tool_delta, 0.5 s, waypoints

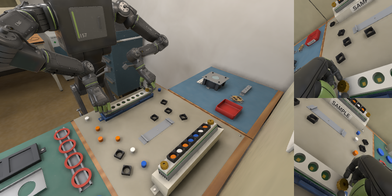R -205 481 511, -1 100 0, 64 1 -76, 15, tips 17 26 106, 17 68 108, 7 44 74, -10 40 66, -22 39 59. L 8 480 695, 1 100 -1, -84 1 54, 15, tips 17 -25 106, 17 -68 108, 6 -44 74, -10 -41 66, -21 -39 60. Base. Camera 520, 1 61 79, 100 -1 0

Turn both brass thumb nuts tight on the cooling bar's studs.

R499499499499500533485t503528487i505475486m500500495r500500495l502500496 L502498500499500533485t502484494i503517492m500500497r500500498l500500498 B500500500
